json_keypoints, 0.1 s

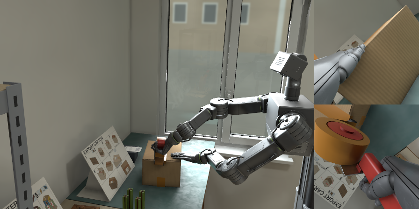R 687 70 1111, 99 -13 -8, -8 -4 -100, 0, tips 18 39 100, 15 49 104, 5 22 76, -6 14 71, -14 19 68. L 548 -147 913, 46 -16 -87, -82 29 -49, 25, tips 46 -87 62, 23 -121 81, 3 -130 85, -15 -122 82, -33 -103 71. Base. Camera 417 1455 1714, 17 -95 -26, -98 -18 2
{"right": {"points": [568.0, 85.9, 1120.0, 687.4, 70.2, 1120.6, 685.7, 69.4, 1100.7], "thumb": [18.0, 38.9, 99.9], "index": [15.3, 48.5, 103.9], "middle": [4.9, 22.1, 76.2], "ring": [-5.8, 13.8, 70.8], "little": [-14.4, 18.8, 68.1]}, "left": {"points": [492.8, -127.8, 1017.6, 529.1, -140.5, 901.7, 566.4, -153.7, 923.7], "thumb": [46.4, -87.3, 62.1], "index": [22.8, -120.7, 81.0], "middle": [3.5, -129.8, 84.8], "ring": [-14.6, -121.8, 81.5], "little": [-33.4, -103.4, 71.5]}, "base": [0.0, 0.0, 0.000]}

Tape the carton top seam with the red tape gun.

{"right": {"points": [568.5, 81.5, 1116.2, 687.9, 66.2, 1117.5, 686.2, 64.5, 1097.1], "thumb": [11.0, 50.1, 94.8], "index": [16.7, 34.0, 98.5], "middle": [4.7, 19.0, 71.6], "ring": [-6.2, 11.9, 65.3], "little": [-11.0, 19.3, 67.0]}, "left": {"points": [494.9, -127.5, 1013.7, 535.4, -141.9, 900.7, 560.5, -150.6, 914.8], "thumb": [46.3, -87.3, 62.1], "index": [21.8, -113.7, 88.0], "middle": [4.1, -128.1, 86.1], "ring": [-14.6, -118.2, 85.3], "little": [-33.4, -102.4, 73.1]}, "base": [0.0, 0.0, -0.001]}
